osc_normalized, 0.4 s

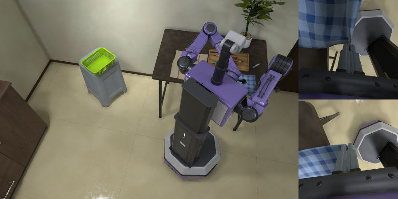R 396 -178 791, 2 1 -100, -86 -51 -2, 2. L 276 -1 792, 2 1 -100, -86 -51 -2, 2. Base. Camera -754 -348 2186, 35 42 -84, 73 -69 -4

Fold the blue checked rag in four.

[0.023, 0.016, 0.052, 0.001, 0.000, 0.027, 1.00, 0.024, 0.013, 0.051, 0.000, 0.000, 0.027, 1.00, 0.000, 0.000, 0.000]
